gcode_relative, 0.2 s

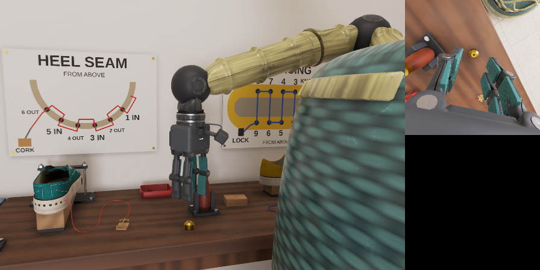R 492 155 94, 2 0 -100, -64 77 -1, 44. Camera -180 319 315, 95 -27 -14, -27 -96 2

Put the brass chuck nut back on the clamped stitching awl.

G91 G1 X-2.0 Y0.9 Z-23.6 A-0.5 B0.5 C0.0 S44.0
